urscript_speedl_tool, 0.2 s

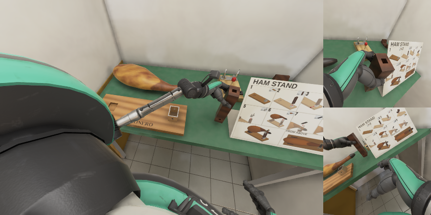R 229 501 24, -54 45 71, 79 0 61, 96, tips 15 -12 123, 21 106 124, 4 106 125, -13 107 122, -28 104 102. L 284 409 366, 76 55 -35, -42 1 -91, 54, tips 14 -12 124, 24 -81 126, 6 -81 125, -10 -40 58, -21 -40 52. Base. Head 37 49. Camera 599, -2 78 63, 100 3 0

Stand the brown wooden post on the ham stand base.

speedl(in_tool([0.000, 0.000, 0.000, 0.00, 0.00, 0.00]), a=5) # right
rq_move(0) # right
set_thumb([0.000, 0.000, 0.000]) # right
set_index([0.000, 0.000, 0.000]) # right
set_middle([0.000, 0.000, 0.000]) # right
set_ring([0.000, 0.000, 0.000]) # right
set_little([0.000, 0.000, 0.000]) # right
speedl(in_tool([0.046, 0.042, -0.168, 0.09, 0.00, -0.06]), a=5) # left
rq_move(150) # left
set_thumb([0.000, 0.000, 0.000]) # left
set_index([0.000, 0.000, 0.000]) # left
set_middle([0.000, 0.000, 0.000]) # left
set_ring([0.000, 0.000, 0.000]) # left
set_little([0.000, 0.000, 0.000]) # left
set_base([0.000, 0.000, 0.00])
set_head([0.00, 0.00])
